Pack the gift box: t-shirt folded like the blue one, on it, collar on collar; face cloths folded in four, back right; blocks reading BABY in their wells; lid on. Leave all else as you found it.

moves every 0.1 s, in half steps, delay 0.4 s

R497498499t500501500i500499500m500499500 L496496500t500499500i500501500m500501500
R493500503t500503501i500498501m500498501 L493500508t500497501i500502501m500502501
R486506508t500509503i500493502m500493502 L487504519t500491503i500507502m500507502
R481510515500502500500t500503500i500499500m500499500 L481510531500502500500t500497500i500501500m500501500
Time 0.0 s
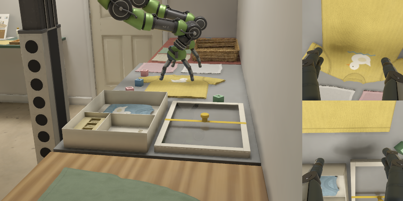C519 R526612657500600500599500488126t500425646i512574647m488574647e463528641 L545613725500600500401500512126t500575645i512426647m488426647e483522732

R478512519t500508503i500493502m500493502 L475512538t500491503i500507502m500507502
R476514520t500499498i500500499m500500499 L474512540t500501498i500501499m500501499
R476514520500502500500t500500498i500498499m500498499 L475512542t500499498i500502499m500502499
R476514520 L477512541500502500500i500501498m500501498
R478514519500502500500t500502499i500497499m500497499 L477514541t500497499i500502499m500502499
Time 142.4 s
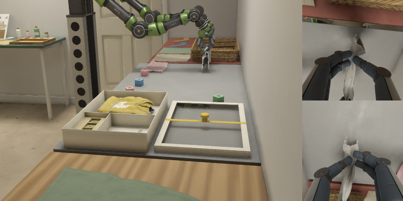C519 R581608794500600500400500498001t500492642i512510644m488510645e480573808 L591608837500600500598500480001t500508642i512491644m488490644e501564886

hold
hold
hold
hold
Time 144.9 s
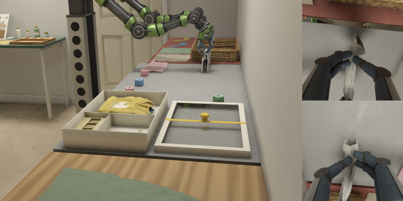C519 R580612795500600500400500498001t500492642i512510644m488510645e479574808 L590611837500600500598500480001t500508642i512491644m488490644e500565887

R464520508498500490500 L465522509498498490500
R464522508498500490500 L464522508498500490500
R464522508498500490500 L464524508498500490500
R464522508498500490500 L464522508498500490500
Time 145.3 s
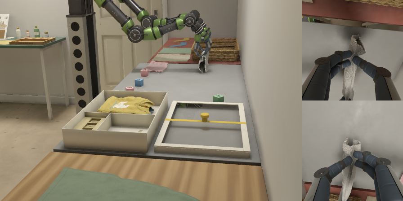C519 R576615796505600499400505498001t500491643i512510644m488510645e473580809 L586615838504600499598496480001t500508642i512491644m488490644e495572889

R464522508498500490500i500486494 L467522509498500490500
R466522507499500492500 L467522509498500490500
R466522507499500492500 L467524509499500492500
R466522507499500492500 L467524509499500492500m500514494
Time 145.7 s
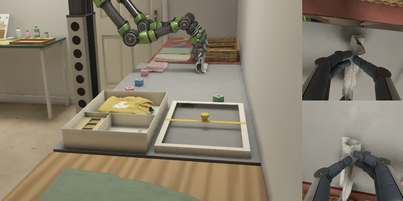C519 R571619797510599498401510498001t500491643i512510644m488510645e466586811 L581619839509600498598490480000t500508642i512491644m488490644e488579891

R466522507498500490500 L467522509499500492500
R466524507498500490500 L465522509499500492500
R466524507498500490500t500519490 L465522509498500490500
R466522507498500490500i500486494 L467520509498500490500i500514494
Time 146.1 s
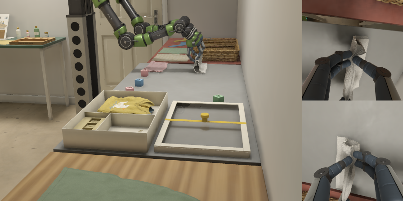C519 R566622798514599497401514498001t500491643i512509644m488510645e458591812 L576622840514599497597485481000t500508642i512491644m488490644e482585894

R468520508498500490500 L468520508498500490500
R468518508499500492500 L468520508498500490500
R470518507498500490500 L468520508498500490500
R469518505498500490500 L468520508498500490500
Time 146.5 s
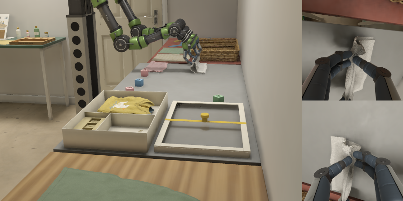C519 R561626799520598496402519498001t500491643i512509644m488510645e450595813 L571626841519598496596481481000t500508642i512491644m488491644e476589897

R469520505498500490500 L470518507498500490500t500482490
R469518505498500490500 L470518507500500491500
R468518508499500492500 L470518507500500489500
R468518508499500492500 L468520508499500492500
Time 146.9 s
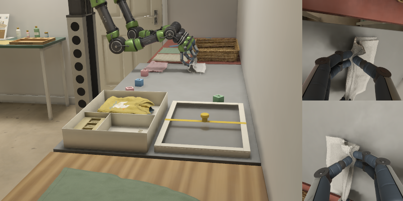C519 R557629799524597495403524498001t500491643i512509644m488510645e443598814 L567629842523597495595476481000t500508642i512491644m488491644e470593901

R466518507499500492500 L468518508499500492500
R468518506499500492500 L467518509
R468516506 L468516508499498494500
R476512504498500496500 L475512507
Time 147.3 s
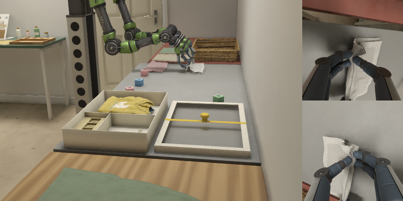C519 R552632800529595494404529498001t500491643i512509644m488509645e436600816 L562632843529596494594470481000t500508642i512491644m488491644e464596904

L486506504498500496500
R492502501499500498500 L495502502499500498500
R496500502
L499498503
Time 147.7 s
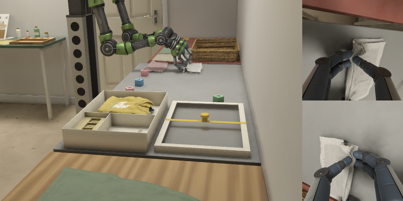C519 R547635801532594493405532498001t500491643i512509644m488509645e429602817 L557635844532594493593467481000t500508643i512491644m488491644e459598907

hold
Rt500518490m500486494 Lt500483491m500513495
Rt500516492i500488496m500488495 Lt500484492i500512495m500512495
Ri500489496 Lt500485492i500511495m500511495
R498498501t500511495i500493497m500492497 L496498502t500489495i500507497m500507497
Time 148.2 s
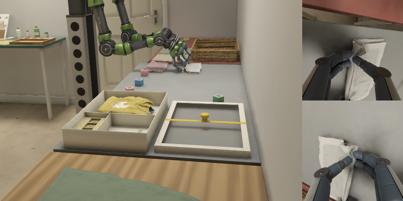C519 R546636802533594493406533498001t500491643i512509644m488509645e426602817 L556636844533594493592466481000t500508643i512491644m488491644e457599908

Rt500500499i500501500m500501500 Lt500501500i500499500m500499500
R496498502t500493502i500507502m500506502 Lt500508502i500493502m500493502
Rt500492502i500507502m500507502 Lt500509502i500492502m500493502
R496498502t500492502i500507501m500506501 Lt500509502i500493502m500493502
Rt500494501i500505500m500506500 Lt500506501i500494501m500494501
R498496501m500504500 L498498501m500497500
Ri500502500m500502500 Li500498500
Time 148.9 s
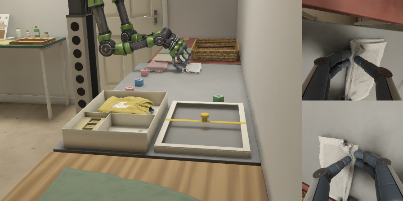C519 R546636802533594493406533498009t500487644i512513646m488513646e426602817 L556636844533594493592466482009t500513644i512488645m488487645e457599908

L496498502
Rt500497500i500503500m500503500 Lt500503500i500497500m500497500
hold
R496498502 L498496501
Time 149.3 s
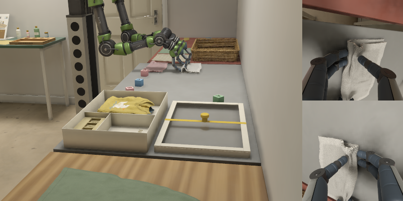C519 R546636802533594493406533498022t500480646i512519646m488519646e426602817 L556636844533594493592466482022t500520645i512481647m488481647e457599908

hold
Rt500497500i500504500m500503500 Lt500503500i500497500m500496500
Rm500503500 L498498501
L496498502
Lm500499500
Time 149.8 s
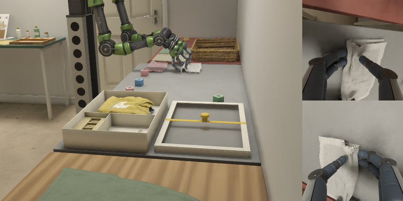C519 R546636802533594493406533498027t500477646i512521646m488522647e426602817 L556635844533594493592466482028t500523645i512478647m488479646e457599908

R496496502t500498500i500502500m500503500 L496498502t500502500i500497500m500498500
R492490501501500502500t500498500 L492492501501500502500i500498500
R486484504502500504500t500496500i500503500m500504500 L486484504500500504500t500504500i500496500m500496500
R480478505i500503500 L480480505501500506500t500503500m500497500
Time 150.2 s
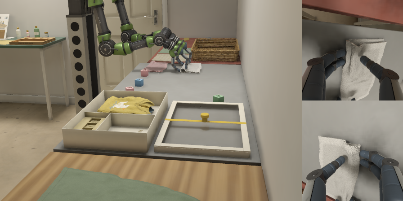C519 R546636802533594493406533498033t500475646i512525646m488524647e426602817 L556635844533594493592466482033t500526645i512476647m488475647e457599908

R478476505501500506500t500497500i500503500m500503500 L478476505501500506500t500503500i500497500m500497500
R484472503501500508500 L484472503501500508500
R492468501500500511500t500498500i500502500m500502500 L490468502502500510500t500502500i500498500m500498500
R498464501503500512500 L496464502503500512500
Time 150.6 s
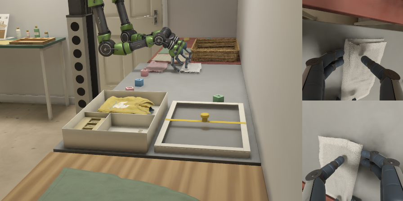C519 R545635802533594493406533498037t500473646i512526646m488527647e426602817 L555635844533594493592467481037t500528645i512473647m488473647e457599908

R501462502503500512500t500498500i500502500m500502500 L501462502503500512500t500502500i500498500m500498500
R501462502503500512500 L503462501501500513500
R500460500501500513500t500498500i500502500m500502500 L503462501501500513500t500502500i500498500m500498500
R500460500502500514500i500502500 L500460500501500513500
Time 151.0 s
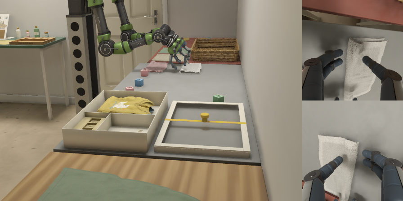C519 R542631802529595494404529498044t500469646i512530646m488530647e426602817 L552631845529596494594471481044t500531645i512470647m488470647e457599908

R500462500501500513500 L500462500503500512500
R501472502502500510500 L500472500
hold
hold
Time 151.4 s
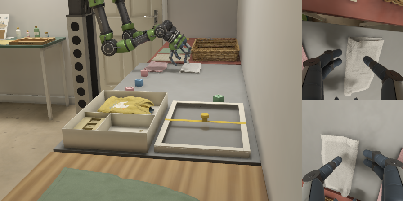C519 R543625802523597495403523498047t500467646i512532646m488532647e431601816 L553625845522597495596477481047t500533645i512468647m488468647e460598906

hold
R498498501
hold
L498498501
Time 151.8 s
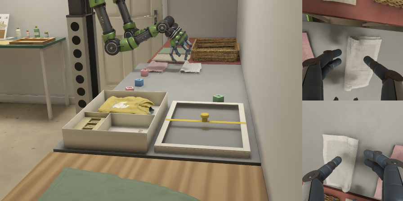C519 R543621802518598496402518498049t500466646i512533646m488533647e436600816 L553621845517598496597482481049t500534645i512468647m488468647e463596903

R498488501e502490499 L498488501e502488499
R498472501e502472499 L498472501e502472499
R498452501e502456499 L498452501e504454498
R498440501e504444498 L498440501e504444498
R498438501e504442498 L498438501e504440498
R498446501e500444500 L498446501e502442499
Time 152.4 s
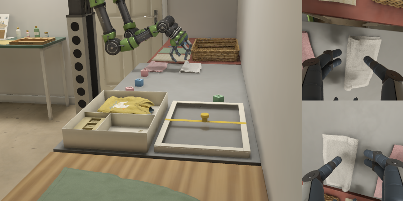C519 R543620802517599497401517498049t500466646i512533646m488533647e436600816 L553620845517598496597483481049t500534645i512468647m488467647e464596903

R498464501e500460500 L498464501e502458499
hold
hold
hold
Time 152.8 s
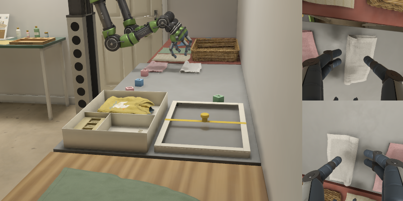C519 R543614802517599497401517498049t500466646i512533646m488533647e436593816 L553613845517598496597483481049t500534645i512468647m488467647e464589903

hold
R487502510498488501500 L499500494487492506500
R476506520499476503500t500499500m500501500 L502506486476484511500
R466512526497466503500 L505508478467476515500
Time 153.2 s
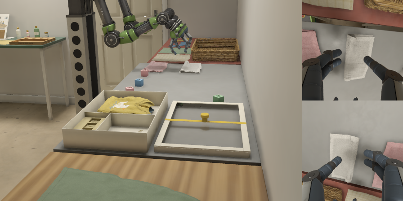C519 R543608802517599497401517498049t500466646i512533646m488533647e436588816 L553608845517599497597483481049t500534645i512468647m488467647e464584903

R463514530497462503500 L506508475464474517500
R461514531497462503500 L507504473463472519500
R461514531498462505500i500501500 L507504473463472519500
R461514531498462505500 L510502474463470519500
R461514531498460505500 L510500474463470519500i500499500m500499500
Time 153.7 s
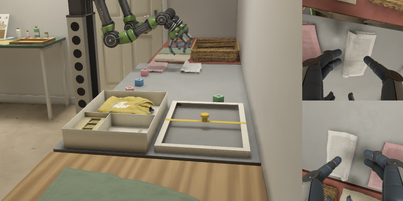C519 R540609804516599497402516489050t500466646i512533646m488533647e434588816 L553609843513598489598486488049t500534645i512468647m488467647e465583903

R459516532498460505500 L512498473463470519500
R459514532498460505500t500499500m500501500 L512494473463468521500
R459514532498462505500 L513492475465468520500
R461516531498462505500 L514492474465468520500
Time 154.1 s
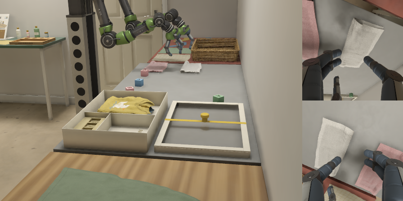C519 R534612809514599499406513469051t500466646i512533646m488533647e430589816 L554610838506595471600495505049t500534645i512468647m488467647e467582903

R461516531498462505500 L514492474466468522500
R461514531498462505500i500501500 L515490476466468522500
R461514531498460505500 L517488475466468522500
R459514532498460505500 L517486475468466521500
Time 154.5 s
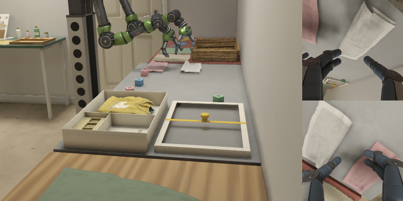C519 R528614814512599500414510450051t500465646i512533646m488534647e426590817 L556609833503588453597509522050t500534645i512467647m488467647e469582903

R459516532500460504500 L517486475468466521500
R461516531498462505500t500499500i500501500m500501500 L517486475469466523500t500501500
R461516531498462505500 L520486476469466523500
R461516531498462505500 L521486478470466525500
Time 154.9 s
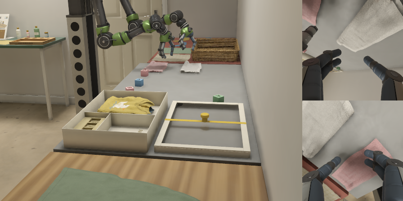C519 R523617818509600501426507433052t500465646i512534646m488534647e423590817 L559608829502579438590525535050t500534645i512467647m488467647e472581903

R461516531498462505500 L522486477471466524500
R459514532498462505500 L522486477471464524500
R459514532498460505500 L521486478471464524500
R459514532498460505500 L521486478471464524500
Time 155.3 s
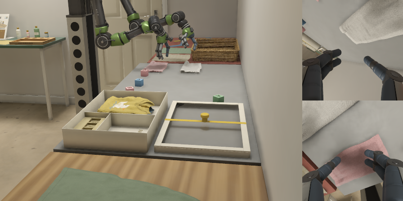C519 R517619823506600501441505419053t500464646i512535646m488534647e421590818 L562606824506568427579542545050t500534645i512467647m488467647e474580903

R461516531498460505500 L521486479473464523500
R463516530498464505500 L523486478474464525500i500499500m500499500
R473510523499474503500 L521488479474464525500
L521488479475462527500
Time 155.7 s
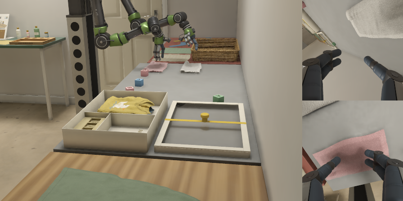C519 R511622828503600501459502409053t500464646i512535646m488535647e419591818 L566604820512557418563559550050t500534645i512467647m488467647e476578902

R492500506 L520490480475462527500
L520490482475462527500
L520492482475462527500
L520494482477462526500
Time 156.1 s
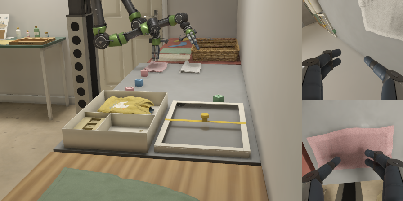C519 R505625832501600500478500402053t500464646i512535646m488535647e417591819 L570602816522547414544573551051t500534645i512466647m488466647e477577901

L519496483477462528500
L517498484477462528500
L516498486477462528500
L516500486479464527500
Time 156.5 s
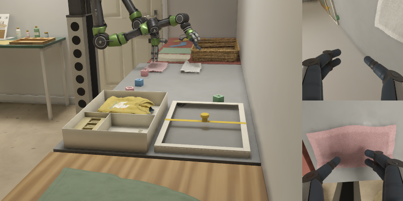C519 R504625833501600500480500402053t500464646i512535646m488535647e417591819 L573600813533539414523585547051t500534645i512466647m488466647e479576899

L511500491485474520500
L505500496492484512500
hold
hold
